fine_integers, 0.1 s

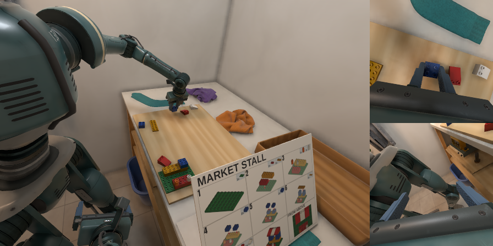R 191 -40 851, -48 77 -42, 87 36 -35, 110. L 315 564 862, -21 33 -92, 82 57 2, 30. Base. Camera 413 -305 1361, -2 82 -57, 99 8 8
19070,-4039,85090,-13082,-15503,-3887,11000,31536,56442,86205,-12870,-24662,-2815,3045,0,0,0

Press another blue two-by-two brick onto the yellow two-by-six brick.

19084,-4040,85082,-13083,-15502,-3886,11000,33285,51949,87647,-15131,-23539,-3249,6,11,-12,-3
